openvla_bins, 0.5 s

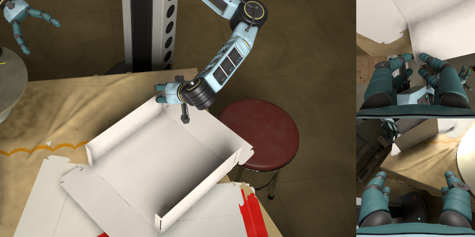R -439 -264 1356, 67 73 16, -72 69 -8, 112, tips 19 -66 131, 19 66 131, -19 66 131, -19 -66 131. L -40 -85 1324, -46 -8 89, -88 18 -44, 14, tips 19 15 131, 19 -15 131, -19 -14 130, -19 14 130. Camera 1849, 6 -60 -80

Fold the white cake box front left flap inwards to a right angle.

128 128 128 128 128 128 255 128 128 128 128 128 128 128 128 128 128 128 128 134 116 110 127 127 129 50 128 131 128 128 126 128 128 124 129 128 131 129
